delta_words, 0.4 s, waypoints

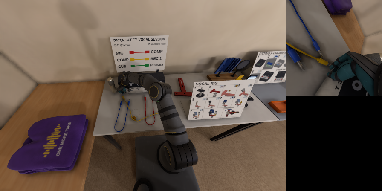R -169 653 543, 24 94 22, -97 26 -4, 7, tips 13 29 104, 18 49 106, 4 49 105. Base. Head -5 52. Camera 700, 0 79 61, 100 0 0

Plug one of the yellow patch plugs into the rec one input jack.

R left 10 down 22 near 26 tipnear 7 ccw 13 tipleft 14 open 21t500490500i500511500m500510500 B500500500
